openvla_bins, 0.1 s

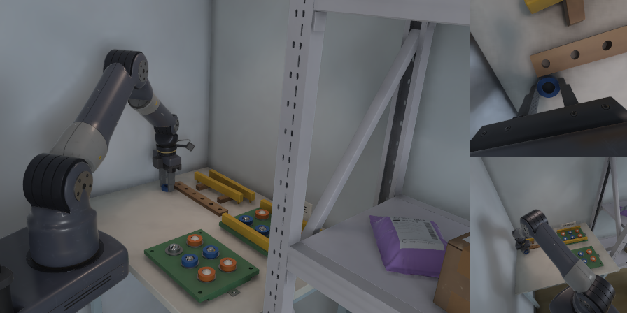R -236 101 1562, -4 93 36, 65 30 -70, 39. Base. Camera 1481, 5 -93 -36

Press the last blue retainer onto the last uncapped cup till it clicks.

129 119 122 128 128 128 1 128 128 128
